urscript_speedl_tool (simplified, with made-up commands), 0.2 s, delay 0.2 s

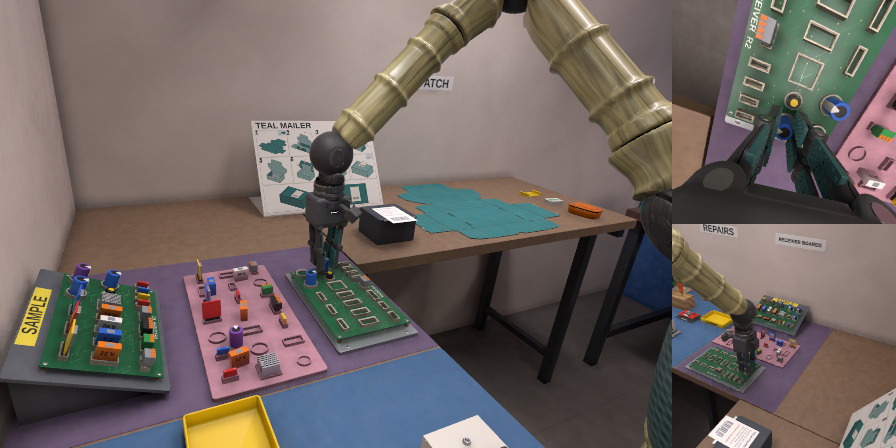R 0 402 813, -1 100 1, -87 0 -49, 18. Base. Camera 448, 2 37 93, 100 -6 0

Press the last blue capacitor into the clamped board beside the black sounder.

speedl(in_tool([0.000, 0.000, 0.000, 0.00, 0.00, 0.00]), a=5)
rq_move(255)
set_base([0.000, 0.000, 0.00])
